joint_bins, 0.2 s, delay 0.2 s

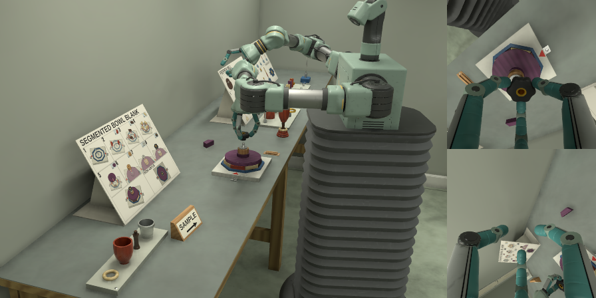R joints 100 78 -80 129 -137 76 56, 524 -350 340, 81 11 -58, -57 41 -72, 52, tips 0 -34 146, 29 17 146, -30 17 146. L joints 89 3 -87 91 -128 114 122, 449 -74 154, 0 0 -100, 32 95 0, 42, tips 0 29 146, 26 -14 146, -24 -15 146. Torso joints 359. Base. Camera 426 1655 778, 5 -93 -37, -100 -6 1

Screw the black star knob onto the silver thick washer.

128 128 128 128 128 128 128 94 128 128 128 128 128 128 128 128 128 128 128 128 128 128 128 128 49 128 128 128 128 128 128 128 128 128 128 128 128 128
